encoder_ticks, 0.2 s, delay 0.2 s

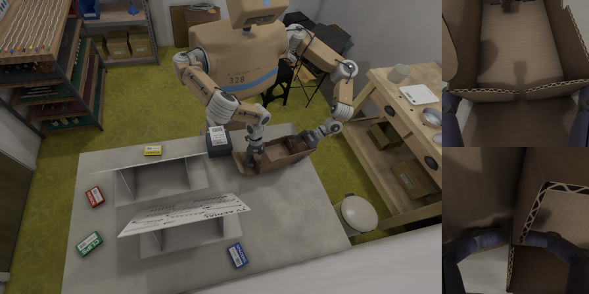R joints 101 0 -122 99 -60 -16 99, 425 -92 12, 36 -1 -93, 2 100 0, 22, tips 0 -21 130, 0 18 130. L joints 79 33 -100 75 -42 33 130, 433 105 29, -10 -74 -67, -99 17 -3, 126, tips 0 84 142, 0 -68 148. Torso joints 510. Base. Camera 757 -509 973, -44 27 -85, 44 90 6
3198,2049,656,3175,1365,1866,3177,22,0,-21,130,0,18,130,2948,2423,911,2903,1576,2425,3522,126,0,84,142,0,-68,148,510,0,0,2048

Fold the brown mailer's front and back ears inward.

3197,2049,656,3175,1366,1865,3177,34,0,-30,131,0,21,131,2946,2426,912,2908,1579,2419,3523,121,0,75,146,0,-58,151,510,0,0,2048
